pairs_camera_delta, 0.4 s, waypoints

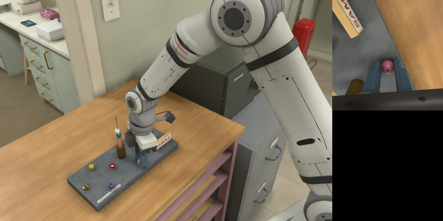R -77 153 881, -6 83 56, 46 52 -72, 21. Camera 688, -2 -80 -60

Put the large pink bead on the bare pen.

position x=+0 y=-21 z=-13 rotation rx=-0.1 ry=-2.0 rz=-1.5 grip=-4
